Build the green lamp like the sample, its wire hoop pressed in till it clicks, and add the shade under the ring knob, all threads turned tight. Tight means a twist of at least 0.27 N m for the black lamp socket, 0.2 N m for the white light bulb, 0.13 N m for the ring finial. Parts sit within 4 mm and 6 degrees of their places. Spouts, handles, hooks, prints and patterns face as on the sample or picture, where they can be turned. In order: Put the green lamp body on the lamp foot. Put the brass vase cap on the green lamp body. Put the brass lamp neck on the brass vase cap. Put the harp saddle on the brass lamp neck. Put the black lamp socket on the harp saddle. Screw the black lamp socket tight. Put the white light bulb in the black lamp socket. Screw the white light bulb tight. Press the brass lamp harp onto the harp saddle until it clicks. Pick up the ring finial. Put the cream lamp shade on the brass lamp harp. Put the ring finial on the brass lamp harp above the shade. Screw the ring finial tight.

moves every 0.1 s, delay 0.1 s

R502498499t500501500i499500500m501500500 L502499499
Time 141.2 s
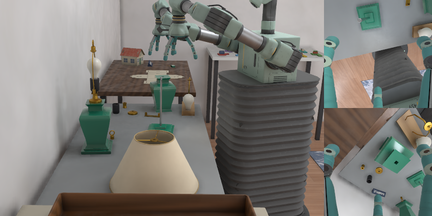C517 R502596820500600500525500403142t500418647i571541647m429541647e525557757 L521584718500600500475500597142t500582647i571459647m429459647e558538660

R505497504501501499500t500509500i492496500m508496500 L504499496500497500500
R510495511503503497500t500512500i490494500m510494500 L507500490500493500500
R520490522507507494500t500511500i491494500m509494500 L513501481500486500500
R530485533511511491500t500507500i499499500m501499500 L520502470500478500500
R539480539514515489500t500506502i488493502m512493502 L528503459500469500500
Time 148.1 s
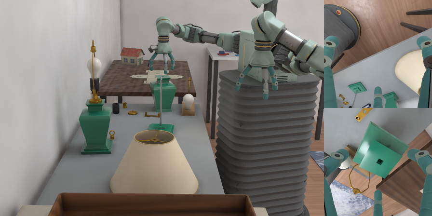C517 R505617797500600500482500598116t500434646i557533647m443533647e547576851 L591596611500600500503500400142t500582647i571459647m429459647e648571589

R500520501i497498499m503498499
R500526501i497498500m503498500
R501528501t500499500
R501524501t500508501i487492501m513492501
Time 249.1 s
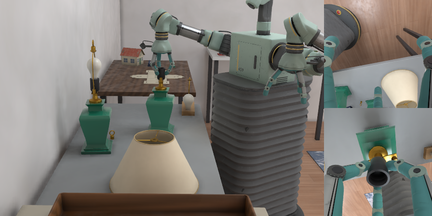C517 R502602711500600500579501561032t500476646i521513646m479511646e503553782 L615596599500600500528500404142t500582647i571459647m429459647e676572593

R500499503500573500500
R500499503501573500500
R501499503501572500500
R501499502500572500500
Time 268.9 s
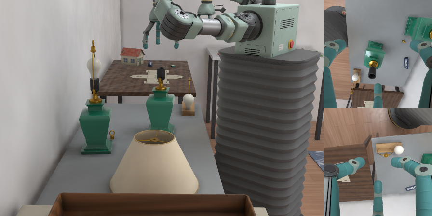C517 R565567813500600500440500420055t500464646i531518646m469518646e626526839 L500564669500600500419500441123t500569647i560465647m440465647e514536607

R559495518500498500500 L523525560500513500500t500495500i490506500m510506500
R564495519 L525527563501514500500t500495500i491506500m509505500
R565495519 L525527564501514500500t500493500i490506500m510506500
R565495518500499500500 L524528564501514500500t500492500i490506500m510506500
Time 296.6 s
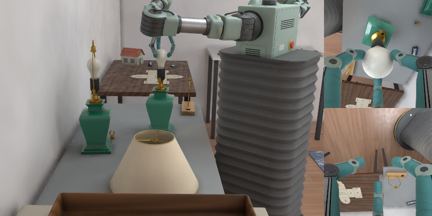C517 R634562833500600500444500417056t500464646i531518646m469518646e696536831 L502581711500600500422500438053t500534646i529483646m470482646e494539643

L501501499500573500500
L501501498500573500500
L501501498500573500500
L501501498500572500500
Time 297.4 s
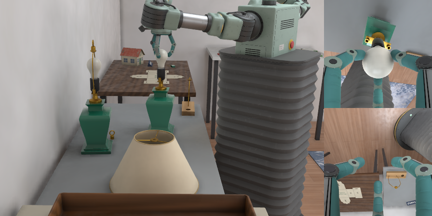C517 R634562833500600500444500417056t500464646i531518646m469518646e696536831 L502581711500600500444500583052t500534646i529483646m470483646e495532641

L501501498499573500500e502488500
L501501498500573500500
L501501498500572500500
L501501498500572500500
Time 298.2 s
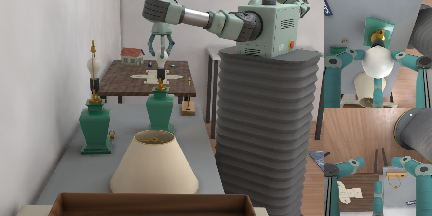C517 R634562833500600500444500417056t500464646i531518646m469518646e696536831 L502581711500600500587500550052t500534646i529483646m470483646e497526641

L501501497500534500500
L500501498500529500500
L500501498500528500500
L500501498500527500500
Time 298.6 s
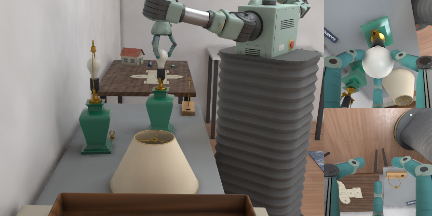C517 R634562833500600500444500417056t500464646i531518646m469518646e696536831 L502581711500600500600500505052t500534646i529483646m470482646e497525641

L500501498500524500500
L500501498500520500500
L500501497500513500500
L500501497500508500500i481511492m521510492
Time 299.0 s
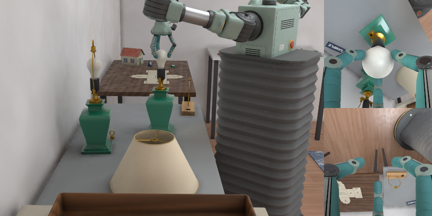C517 R634562833500600500444500417056t500464646i531518646m469518646e696536831 L502581711500600500597500477052t500534646i529483646m470483646e497524641

hold
L500499498500499500500
hold
hold
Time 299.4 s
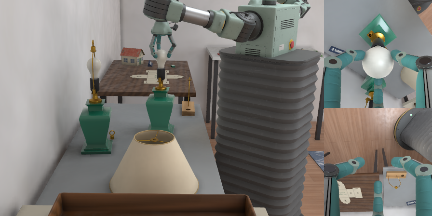C517 R634562833500600500444500417056t500464646i531518646m469518646e696536831 L502581711500600500596500471052t500534646i529482646m470483646e497524641

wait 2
L500500499t500480492i476514489m526513489
L500501499500501500500t500479492i475515488m527514488
L500502499500502501500
L500502499500504501500
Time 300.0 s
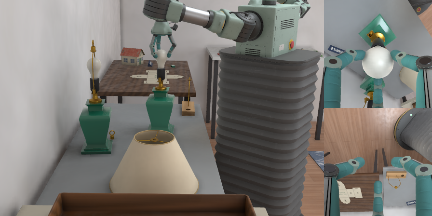C517 R634562833500600500444500417056t500464646i531518646m469518646e696536831 L502581711500600500596500472052t500534646i529483646m470482646e497524641

L500502499500506500500
L500502499500509500500
L500502499500510500500
L500501498500511500500
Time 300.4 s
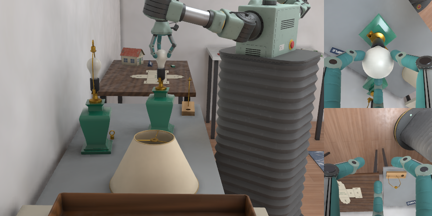C517 R634562833500600500444500417056t500464646i531518646m469518646e696536831 L502582711500600500594500466052t500534646i528482646m469483646e497524641

L500501498501510500500
L500501498501508500500i477517489m529512488
L500501499501507500500
L500501499500505500500
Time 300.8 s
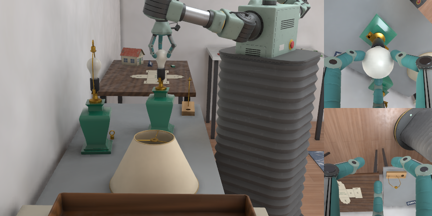C517 R634562833500600500444500417056t500464646i531518646m469518646e696536831 L502582711500600500590500457052t500533646i528482646m469483646e497524641

L500501499500505500500
L500501499500504500500
L500499499500499500500
hold
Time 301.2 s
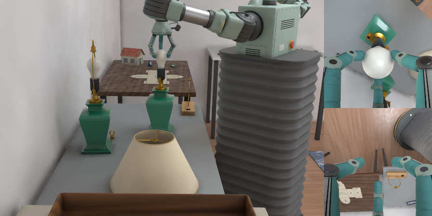C517 R634562833500600500444500417056t500464646i531518646m469518646e696536831 L502582711500600500589500454052t500533646i528482646m469483646e497523641

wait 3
Lt500486495i484511493m520508493
Lt500497499i496503499m505502499
Lt500501500i501500500m499500500
Lt500502500i502499500m498499500
Lt500503500i503498500m498498500
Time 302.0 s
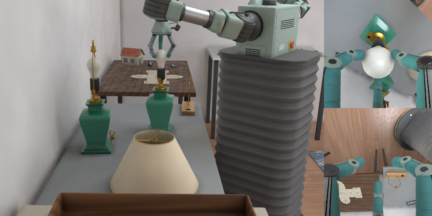C517 R634562833500600500444500417056t500464646i531518646m469518646e696536831 L502581711500600500590500456056t500536646i530482646m468482646e497523641

Lt500505500i505497500m496497500
Lt500505500m496497500
Li504498500m497498500
hold
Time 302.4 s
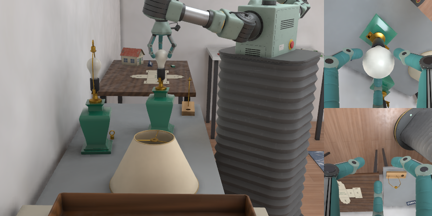C517 R634562833500600500444500417056t500464646i531518646m469518646e696536831 L502582711500600500590500456065t500541646i534480646m464479646e497523641

hold
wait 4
L501498499500481500500t500499500i499501500m502501500
L501498498500465500500t500495499i493504499m507504499
L501498498500465500500t500496500i496502500m504502500
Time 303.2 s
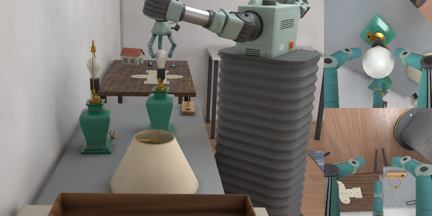C517 R634562833500600500444500417056t500464646i531518646m469518646e696536831 L502581711500600500593500464066t500541646i535479646m464479646e497523641

Lt500496501i497502501m504502501
Lt500497501i497502501m503502501
L500499499t500496500m504502500
Lt500495500i496503500m500501500
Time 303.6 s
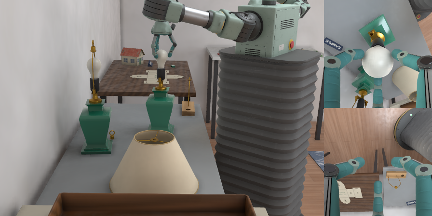C517 R634562833500600500444500417056t500464646i531518646m469518646e696536831 L502581711500600500599500488056t500536647i531482647m469482647e497524641

Lt500496499i495503498m505503498
Lt500488496i485509494m516510494
Lt500480493i475514489m526515489
Lt500478492i473516488m529516487
Li473515488
hold
Lm527515487
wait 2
L501500499
L501501499500501500500
L501501499500503500500
L501502499500504500500
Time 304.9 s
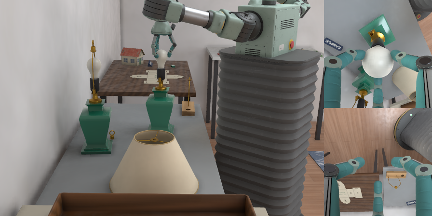C517 R634562833500600500444500417056t500464646i531518646m469518646e696536831 L502581711500600500599500487052t500534646i529483646m470483646e497524641

L501502499500506500500
L500502499500507500500
L500501499500509500500
L500501498500510500500i476517488m530512487
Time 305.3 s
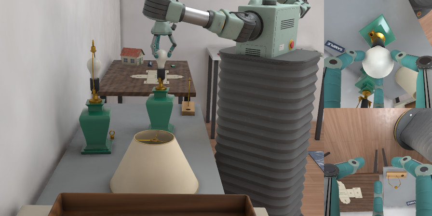C517 R634562833500600500444500417056t500464646i531518646m469518646e696536831 L502581711500600500598500481052t500534646i527482646m469485646e497524641

L501501498500510500500
L500499498500499500500
hold
Li478519488m531510487
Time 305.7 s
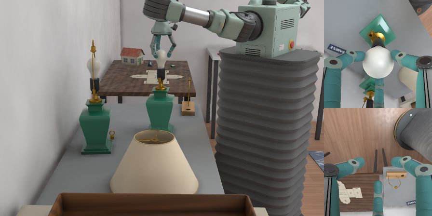C517 R634562833500600500444500417056t500464646i531518646m469518646e696536831 L502581711500600500597500476051t500534646i527482646m469485646e497524641

hold
hold
L500500499500503500500
L500500499500504500500
L500500499500505500500
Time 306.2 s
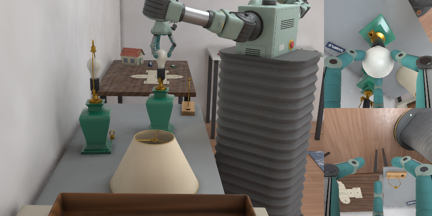C517 R634562833500600500444500417056t500464646i531518646m469518646e696536831 L502581711500600500598500479051t500534646i528483646m470484646e497524641

L500500499500505500500
hold
Lm531510487
hold
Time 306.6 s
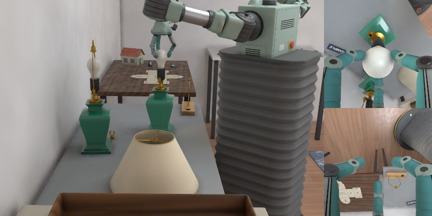C517 R634562833500600500444500417056t500464646i531518646m469518646e696536831 L502581711500600500597500475051t500534646i528483646m469484646e497524641

L500500499501502500500
hold
hold
hold
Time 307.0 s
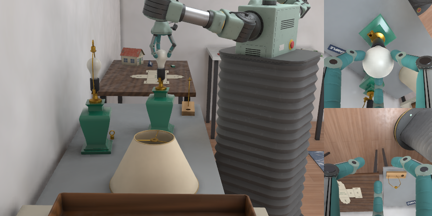C517 R634562833500600500444500417056t500464646i531518646m469518646e696536831 L502581711500600500597500474051t500534646i528483646m469484646e497524641

L500500499500500500500t500489496i488510495m516506495
L500500499500499500500t500500501i499500500m501500500
L500500499500498500500t500501500i501499500m499499500
L500499499500497500500t500502500i502499500m498498500
Lt500503499i503498500m498498500
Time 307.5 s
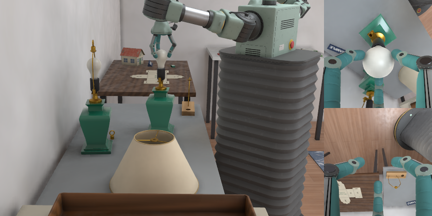C517 R634562833500600500444500417056t500464646i531518646m469518646e696536831 L502581711500600500597500475056t500536647i529482646m467483646e497524641

Lt500505500i506497500m496497500
Lt500506500m497497500
Lt500503500
Lt500501500
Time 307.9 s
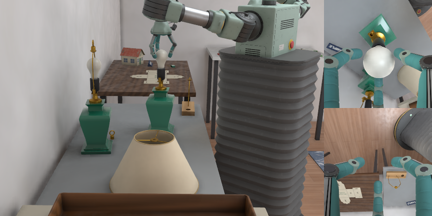C517 R634562833500600500444500417056t500464646i531518646m469518646e696536831 L502581712500600500597500477066t500542646i535479646m464480646e497524641

hold
L501495499
L501489499
L502478501500499500500t500492500i494505500m507504500
L503465504500496500500t500488500i491506500m510505500
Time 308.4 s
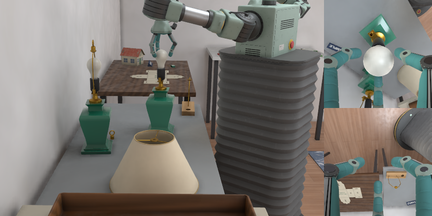C517 R634562833500600500444500417056t500464646i531518646m469518646e696536831 L502580712500600500597500477067t500541646i535479646m464480646e497524641

L508460516500488500500t500489500i491506500m510505500
L515464533500477500500t500496499i494504499m507503499
L522481547500467500500t500498500i499501500m502501500
L525502555500462500500t500496499i495503499m505503499
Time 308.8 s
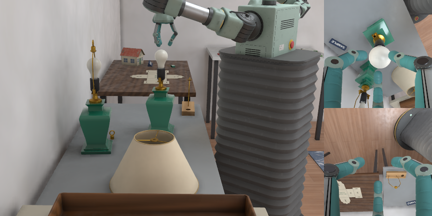C517 R634562833500600500444500417056t500464646i531518646m469518646e696536831 L504568718500600500600500493044t500530646i526485646m474485646e497517646

L525520556500461500500t500487496i486508494m514509494
L525530555501461500500t500498500i497501500m503502500
L524534553501462500500t500504502i503498502m496498502
L524536552501462500500t500507503
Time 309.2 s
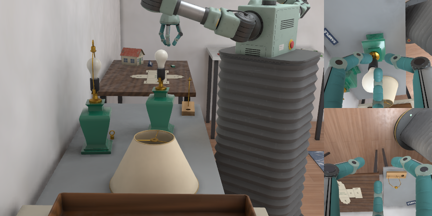C517 R634562833500600500444500417056t500464646i531518646m469518646e696536831 L513574737500600499593500536028t500524645i519489644m482490644e494518667

L524536552501462500500
L524536552501462500500
L524536552501462500500
L523536552501462501500
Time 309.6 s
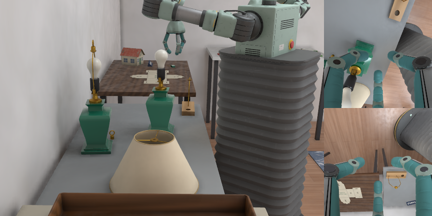C517 R634562833500600500444500417056t500464646i531518646m469518646e696536831 L520586755500600499570500572041t500529647i524486646m475486647e494527687

L523536552501462501500
L523536552501462501500
L523536552501462500500
L523536552501462500500
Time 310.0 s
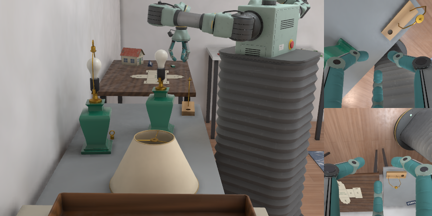C517 R634562833500600500444500417056t500464646i531518646m469518646e696536831 L528598772499600499533501594041t500529647i524486646m475486647e499537706

L524536552501462500500
L524536551501463500500
L523534549501464500500
L520530544501468500500
